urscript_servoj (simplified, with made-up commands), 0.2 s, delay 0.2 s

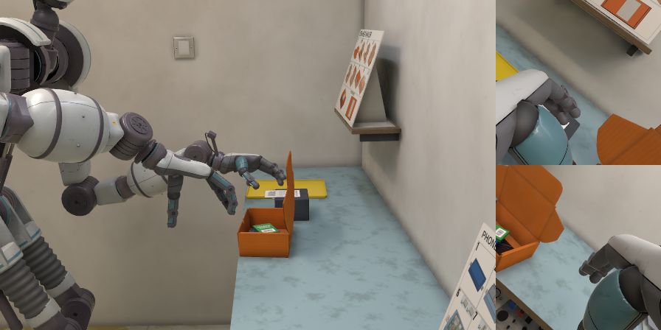R joints 105 92 -108 137 29 -42 62, 527 -364 954, 17 1 -99, 97 16 17, 119, tips 21 -13 152, 30 129 154, 5 128 155. L joints 21 7 -8 116 8 -44 74, 717 92 898, 56 -71 -43, -78 -62 1, 90, tips 21 -3 153, 30 -113 155, 6 -113 154. Torso joints 495. Base. Camera 604 -1655 1388, 3 97 -24, 100 -4 -3
right: servoj([1.8330, 1.6088, -1.8890, 2.3847, 0.5131, -0.7342, 1.0767])
right: rq_move(0)
right: set_thumb([0.021, -0.013, 0.152])
right: set_index([0.030, 0.129, 0.154])
right: set_middle([0.005, 0.128, 0.155])
left: servoj([0.3593, 0.1162, -0.1448, 2.0197, 0.1380, -0.7738, 1.2853])
left: rq_move(63)
left: set_thumb([0.021, -0.003, 0.153])
left: set_index([0.030, -0.113, 0.155])
left: set_middle([0.006, -0.113, 0.154])
set_torso([0.495])
set_base([0.000, 0.000, 0.0000])

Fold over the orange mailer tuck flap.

right: servoj([1.8302, 1.5274, -1.8889, 2.4108, 0.3551, -0.7802, 1.2414])
right: rq_move(41)
right: set_thumb([0.021, -0.002, 0.153])
right: set_index([0.030, 0.119, 0.155])
right: set_middle([0.005, 0.118, 0.155])
left: servoj([0.3628, 0.1421, -0.1630, 2.0178, 0.1267, -0.7687, 1.3243])
left: rq_move(86)
left: set_thumb([0.021, -0.008, 0.153])
left: set_index([0.030, -0.109, 0.155])
left: set_middle([0.006, -0.108, 0.154])
set_base([0.000, 0.000, 0.0001])
